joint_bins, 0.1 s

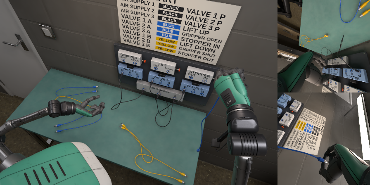R joints 151 66 -69 82 89 -66 -60, 490 -402 673, 91 -38 -17, 41 86 29, 1, tips 17 35 106, 20 57 106, 6 45 63, -11 43 56, -22 42 51. L joints 91 80 -61 135 95 -42 -131, 502 126 269, 89 -45 3, 25 53 81, 28, tips 15 -25 125, 24 -68 125, 6 -69 125, -10 -41 66, -22 -39 60. Torso joints 181. Base. Camera 39 -258 1104, 56 20 -80, 33 -94 -1

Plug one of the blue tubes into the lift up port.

128 128 128 128 128 128 128 1 128 128 128 128 128 128 128 128 128 128 128 128 128 128 128 128 128 128 128 128 128 128 76 128 128 128 128 128 128 128 128 128 128 128 128 128 128 128 128 128 128 128
